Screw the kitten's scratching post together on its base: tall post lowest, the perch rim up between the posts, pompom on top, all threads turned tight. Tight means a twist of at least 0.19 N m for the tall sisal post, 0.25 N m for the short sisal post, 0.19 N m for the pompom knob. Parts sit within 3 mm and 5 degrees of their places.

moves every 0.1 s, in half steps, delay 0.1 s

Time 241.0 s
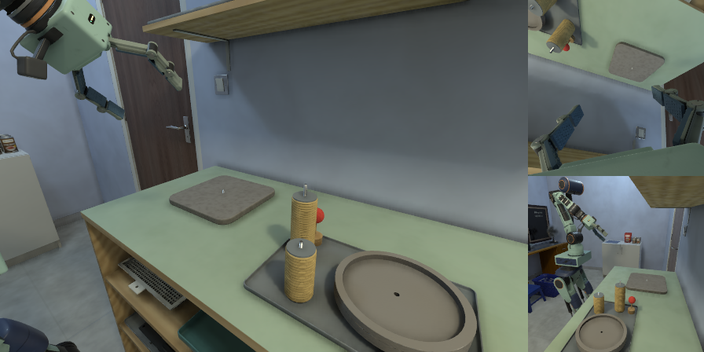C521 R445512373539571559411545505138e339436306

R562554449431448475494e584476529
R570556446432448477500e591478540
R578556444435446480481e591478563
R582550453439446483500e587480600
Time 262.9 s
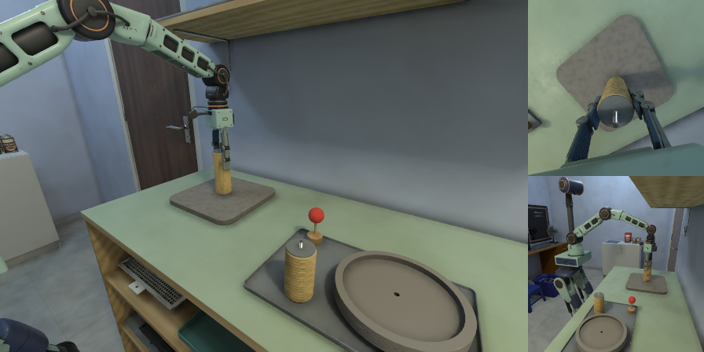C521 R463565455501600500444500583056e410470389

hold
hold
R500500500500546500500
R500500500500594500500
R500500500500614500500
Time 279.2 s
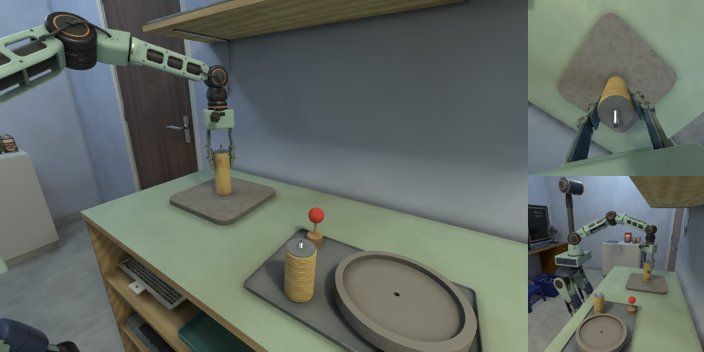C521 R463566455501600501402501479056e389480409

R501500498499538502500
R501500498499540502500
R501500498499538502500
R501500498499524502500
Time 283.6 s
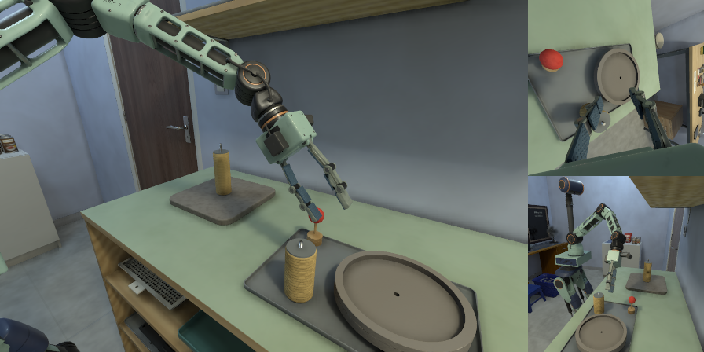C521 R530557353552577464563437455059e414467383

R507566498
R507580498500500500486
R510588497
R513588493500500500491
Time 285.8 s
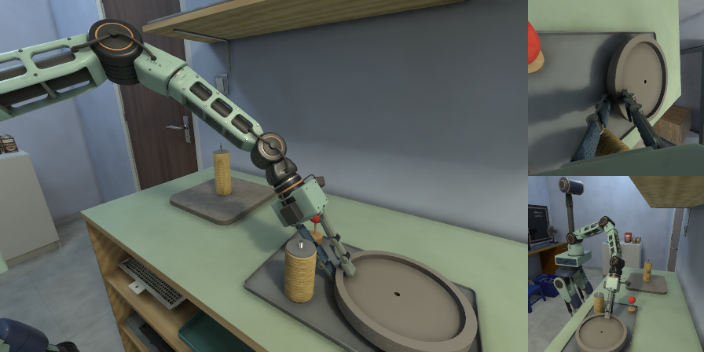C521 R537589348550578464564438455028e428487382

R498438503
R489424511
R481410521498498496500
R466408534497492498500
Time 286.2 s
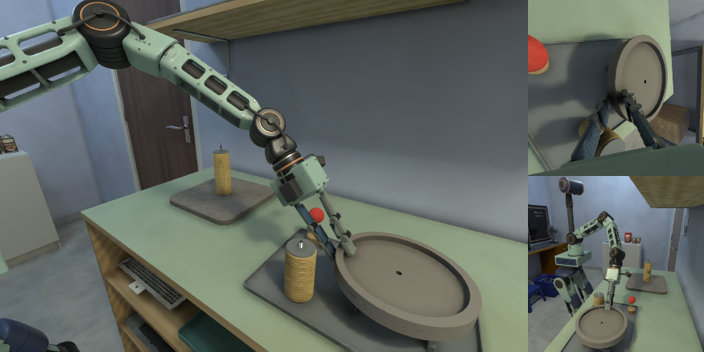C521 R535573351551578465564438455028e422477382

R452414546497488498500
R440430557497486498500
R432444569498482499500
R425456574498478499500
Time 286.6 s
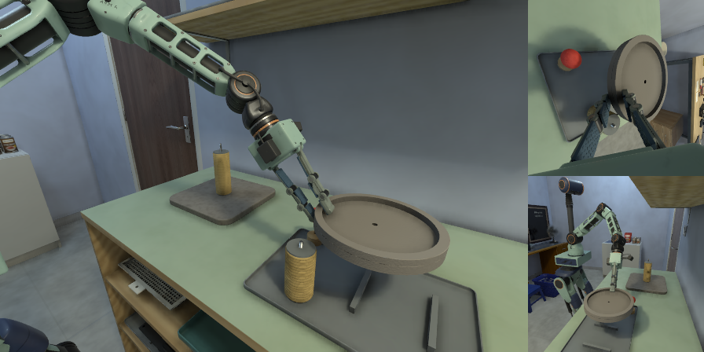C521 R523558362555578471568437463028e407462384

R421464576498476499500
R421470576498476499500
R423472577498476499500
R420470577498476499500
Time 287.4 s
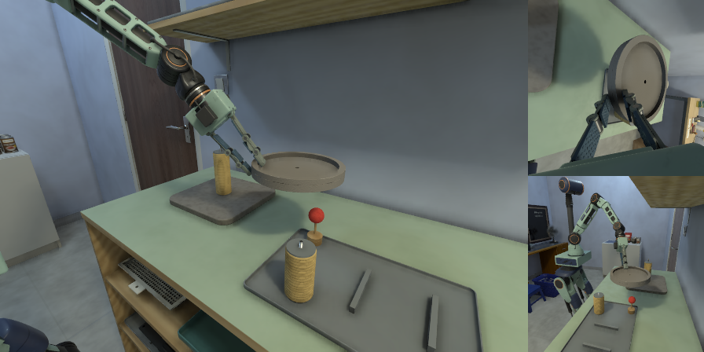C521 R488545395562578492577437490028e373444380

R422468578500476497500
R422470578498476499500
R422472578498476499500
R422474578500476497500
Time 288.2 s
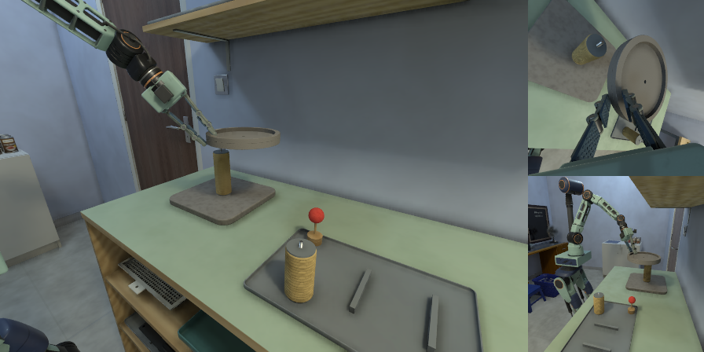C521 R454535428561578514576437518028e353437369

R431498576500486497500
R442504569501492496500
R453508557502494497500
R467508540
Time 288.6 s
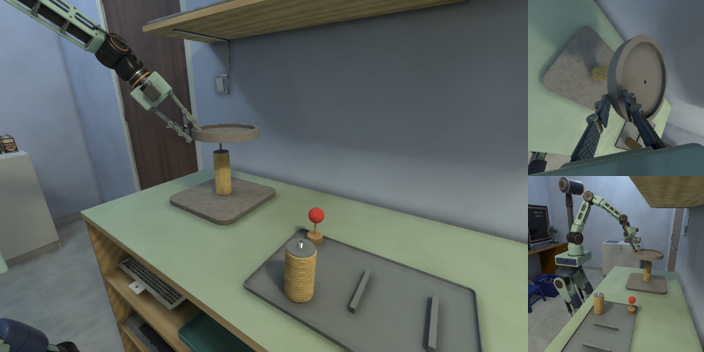C521 R441536443560578518574437523028e347440373

R478506528
R488504516
hold
hold
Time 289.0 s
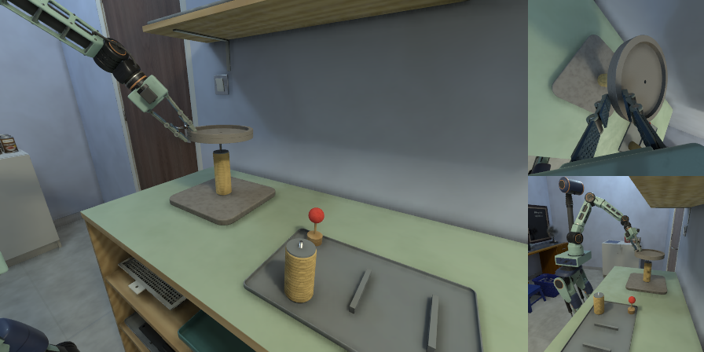C521 R437537447560578518574437524028e345441375

hold
R500500500501500496500
R498504499502500494500
R496506499
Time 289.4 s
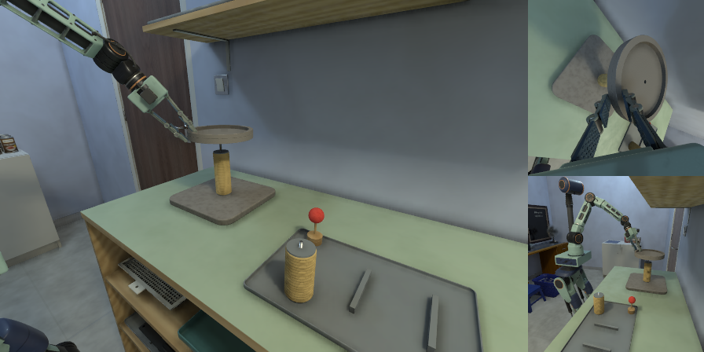C521 R437538447560577519574437523028e345441375

R496508499501500496500
R498508499
R498508499
R498508499
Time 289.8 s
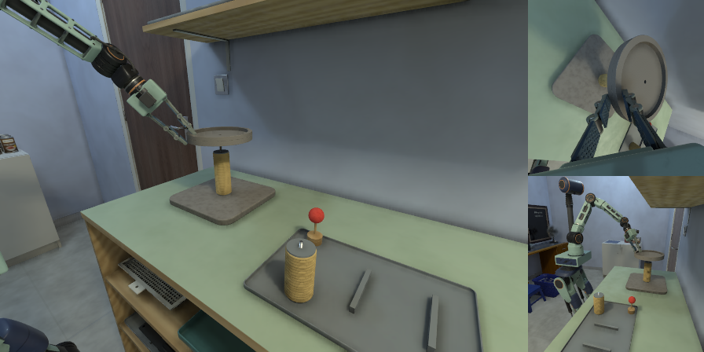C521 R437540446561577519573436524028e343442376

R500510500
R500508500
R501508498
R500508500
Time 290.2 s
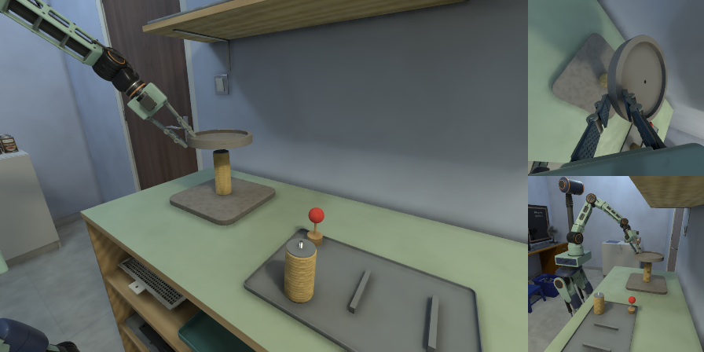C521 R437543446561577519573436524028e343443378

R500508500
R499508502
R498510499
R498512499
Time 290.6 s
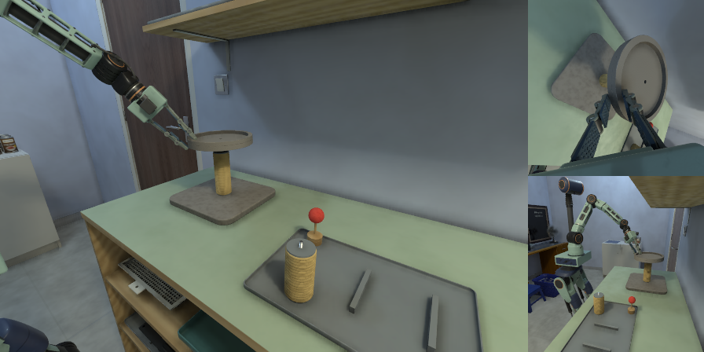C521 R437544446563575520572434523028e341445380

R500496500500500500500
hold
hold
hold
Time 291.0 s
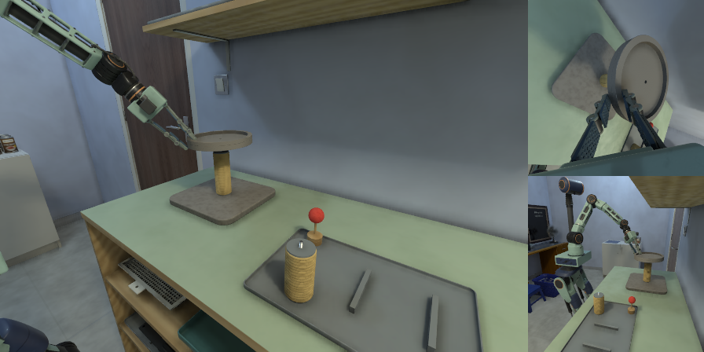C521 R437544446562576519573435523028e342444379

hold
hold
R498496499500500500500
R498492499
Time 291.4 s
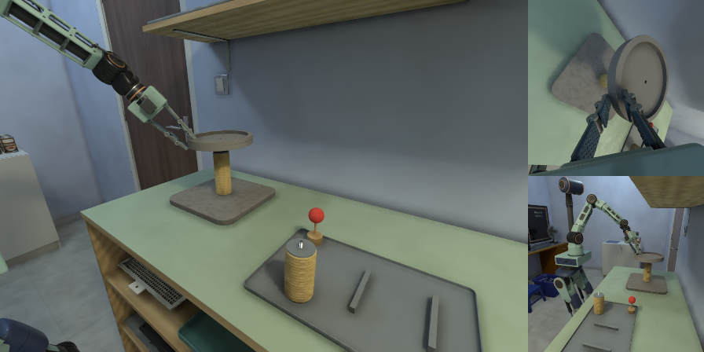C521 R437544446561577519573436523027e343444379

R498492499
R496494505
R496498505501500496500
R498504503
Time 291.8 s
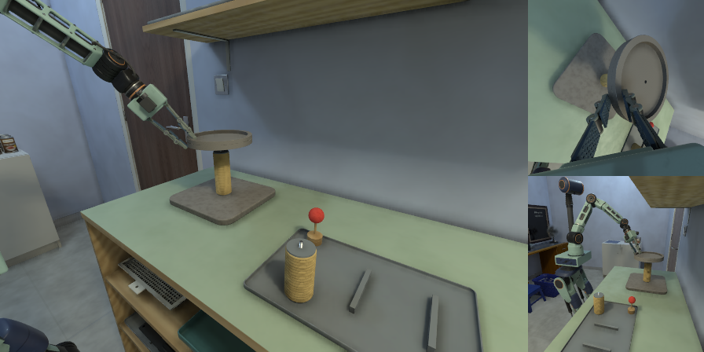C521 R436543447561577519573436523027e343443378

R500508500
R500510500
R498510499
R498508499
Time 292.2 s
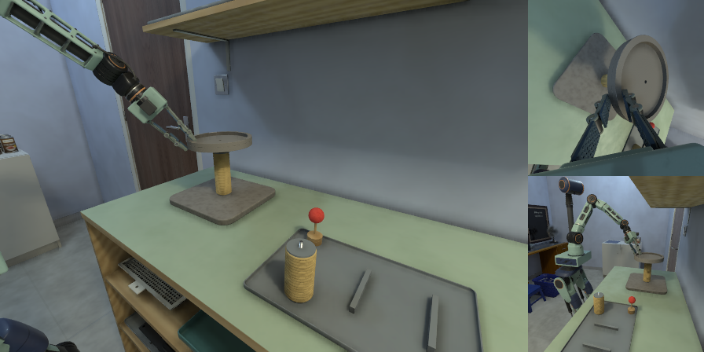C521 R436546447561577519573436523027e342444380

R500508500
R500508500
R500508500
R501508498
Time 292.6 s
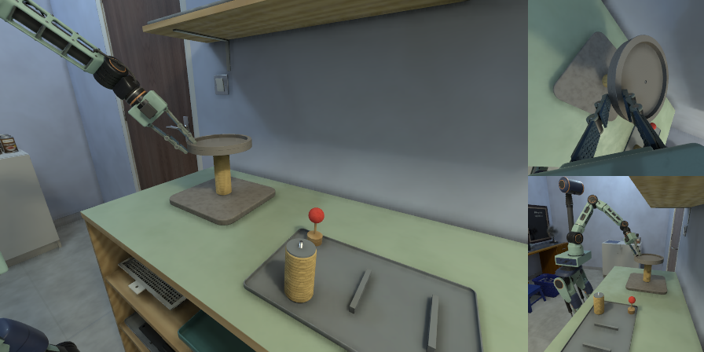C521 R436548447561577519573436523027e342445381

R501510498
R500510500
R500506500
hold
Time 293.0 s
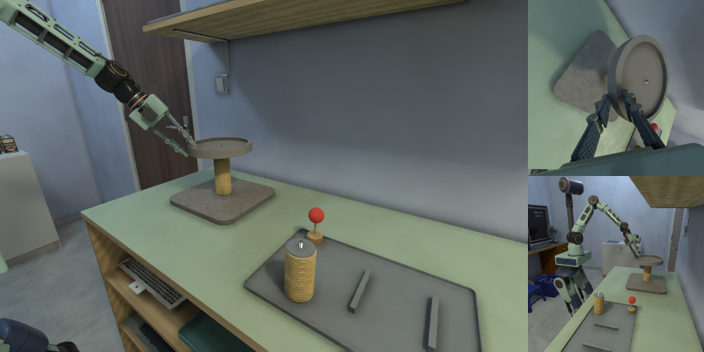C521 R436550447561577519573436523027e342446383

hold
hold
R500500500500500500518
hold
hold
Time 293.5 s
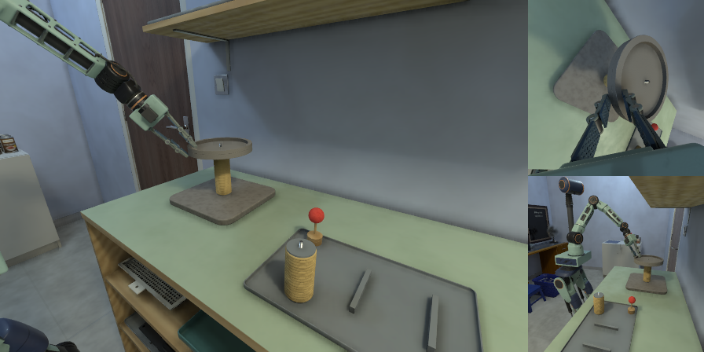C521 R436550447561577519574437523034e343446383

hold
hold
R500500500
R492488497
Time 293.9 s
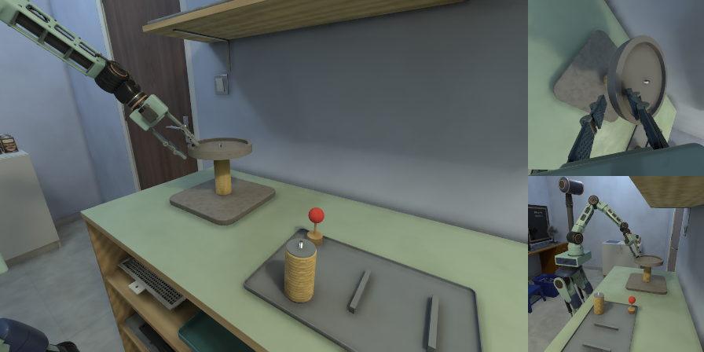C521 R436550447561577519573436523046e342446383

R482468491
R480452470502502507500
R494444439507504518500
R519456416513512533507e581440388
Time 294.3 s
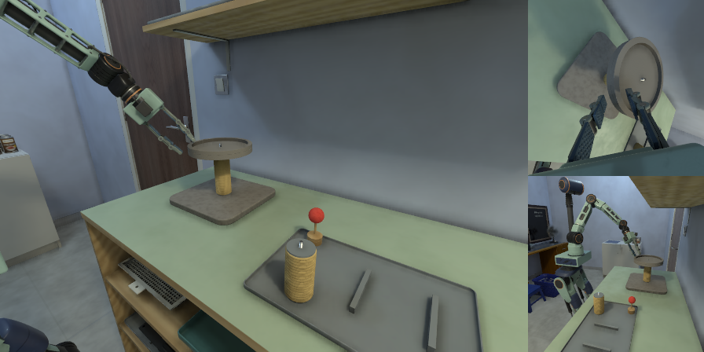C521 R433543442559579520576438522046e345438370

R545482403516522548500e593458413
R560502403517534553512e582480453
R568510403518544552500e567496486
R570512403517550541509e551504509
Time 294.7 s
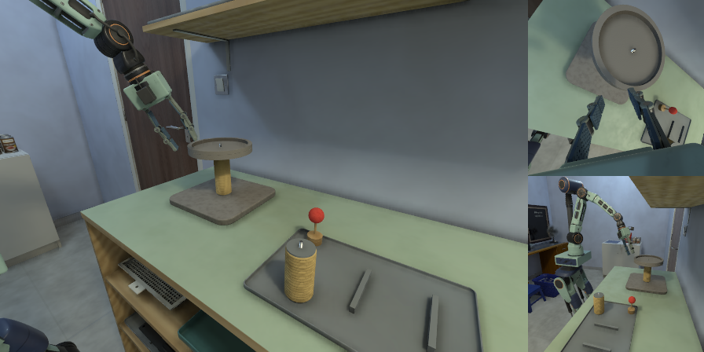C521 R443539422534592521594466499060e363433358

R574512401513554523500
R575512404509558512508
R574514401508560506500
R576512402508558503508
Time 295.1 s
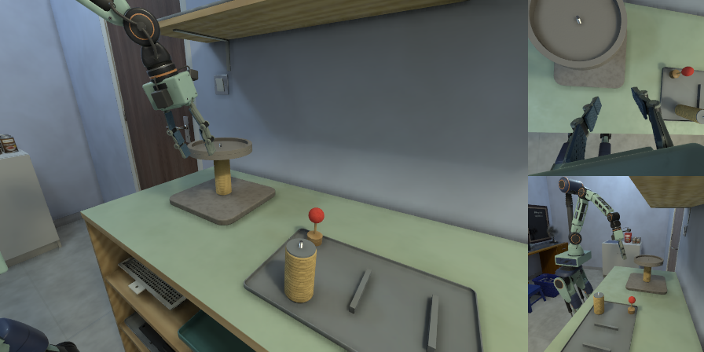C521 R460542401526595518589484458074e370434361

R574512401508558503500e534516531
R574512401508558503509e540522536
R576514402508556503500
R578514399507558501509
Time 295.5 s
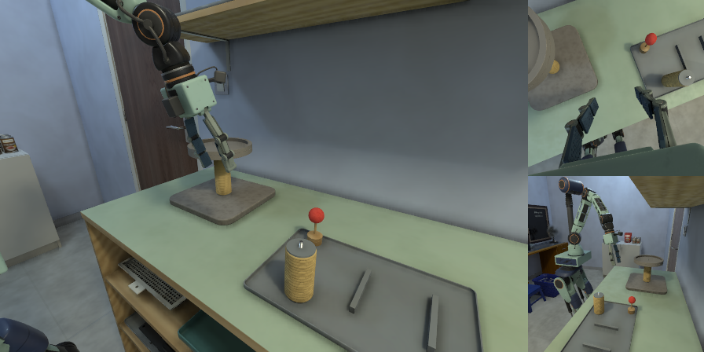C521 R476545379529595513564491423088e380439368

R577514400508558499500
R575518404507556498506
R576522405507552498500e572540521
R573530412506542495500e577544512
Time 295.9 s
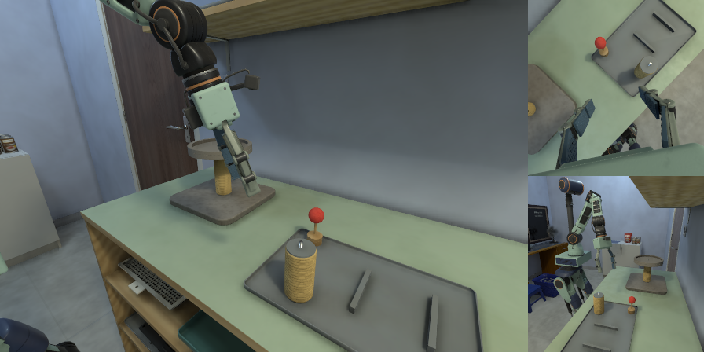C521 R493548358532595506526497403100e395446372

R570536423505530496500
R557538443504518498500
R540538465
R521530486500502497500
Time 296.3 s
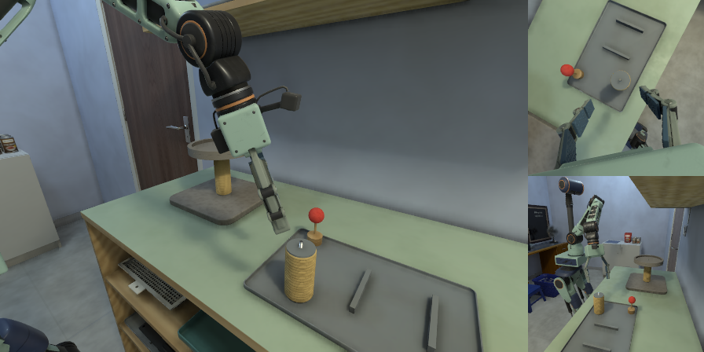C521 R507556343534594503506501400100e410455371

R507514498
R502502501
hold
hold
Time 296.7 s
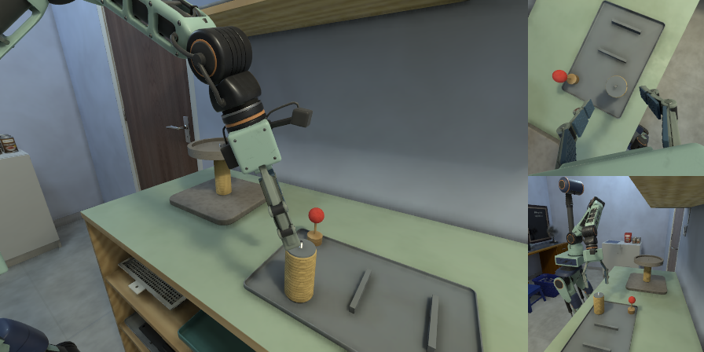C521 R508559342535594502505501400100e411456371

R507520501
R513542500500500500494
R521562499
R524572498500500500482
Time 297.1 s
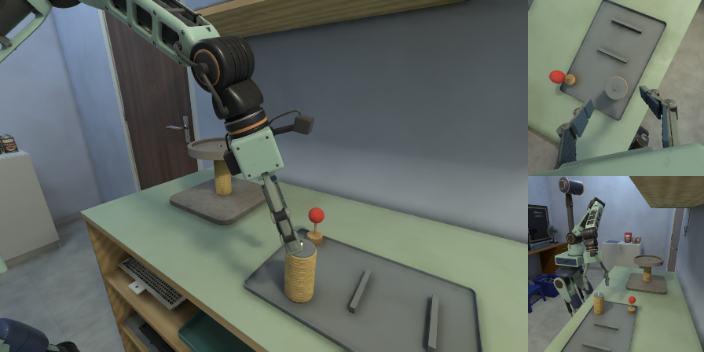C521 R510565342534594502506501400095e416460370

R526572500e543544503
R523564500500500500490
R517548501
R512532501
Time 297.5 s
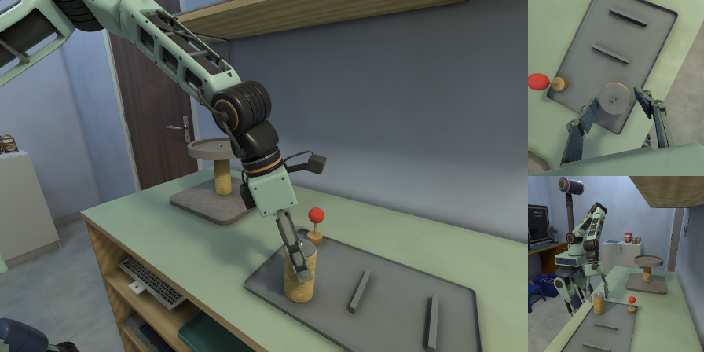C521 R516580342534594502506500400078e424468371

R506516499500500497500
hold
hold
R500498500500500500460
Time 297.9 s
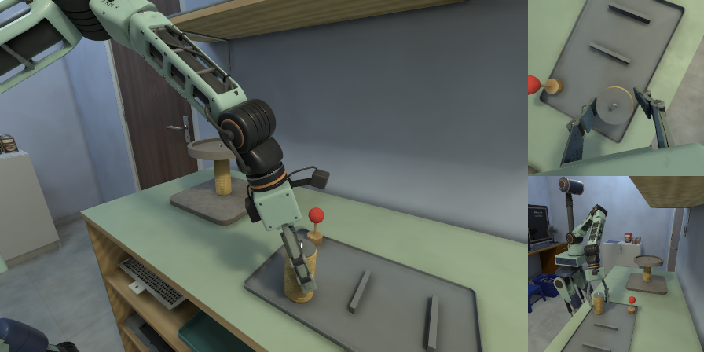C521 R517583342535594502506500400078e425469370

R500500500500500500460
R500500500500500500460
R500500500500500500460
R500498500500500500460
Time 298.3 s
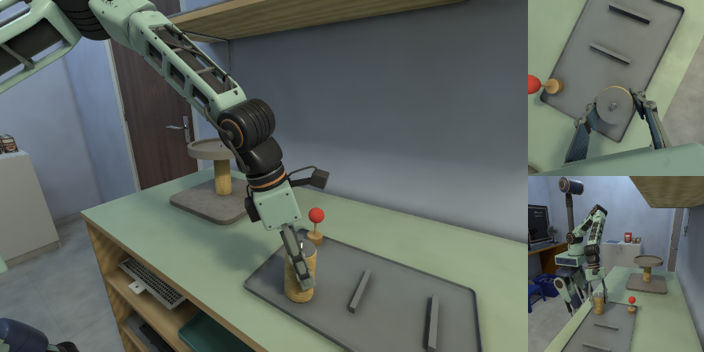C521 R517583342535594502506500400056e425469370

R500498500500500500490
R500498500500500500490
R500500500500500500490
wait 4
R499474504
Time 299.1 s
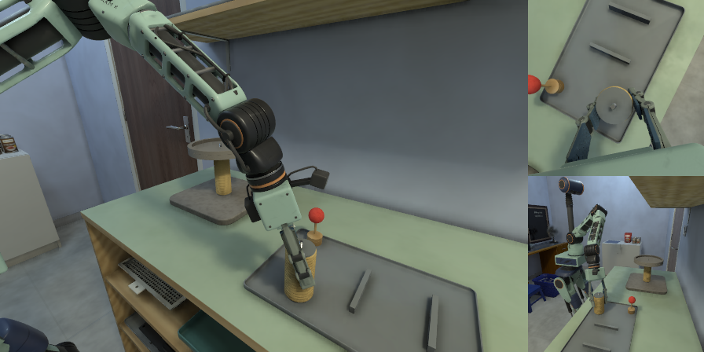C521 R517583342535594502506500400056e425469370

R497446510
R486418527500496500500
R477406546500492500500e443456521
R466406570500486500500
